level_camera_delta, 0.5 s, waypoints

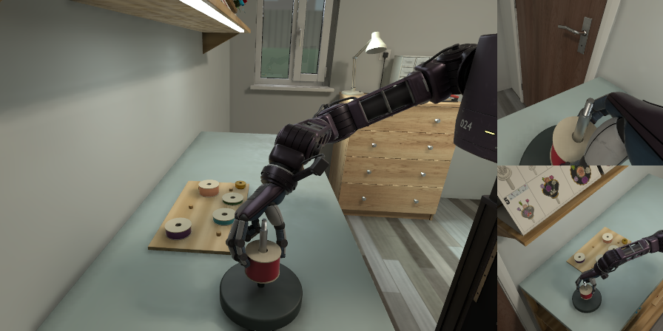R 29 311 390, 15 89 -43, -94 -1 -35, 50, tips 12 7 104, 20 69 105, 5 70 105, -8 36 47, -18 35 43. Base. Camera 397, 1 37 93, 100 -2 0

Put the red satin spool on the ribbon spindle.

R501531501500499501486t501520498i499490499m501489498r500500500l501499500 B500500500
